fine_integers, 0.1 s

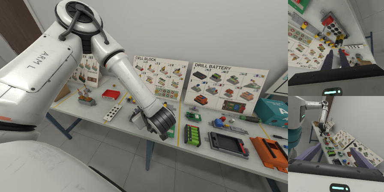R 309 -356 339, 44 87 -21, 89 -38 26, 128. L 446 221 135, 53 59 -61, -85 41 -33, 25. Base. Head 27 40. Camera 146 39 515, 68 35 -64, 46 -89 0
30906,-35598,33901,-16319,-13429,-15584,12800,44597,22086,13523,-13361,17999,2183,2484,0,0,0,4729,6964

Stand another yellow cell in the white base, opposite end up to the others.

30918,-35598,33896,-16324,-13430,-15582,12800,46940,20584,13560,-15944,16210,-367,2784,-3,-1,0,4711,6972
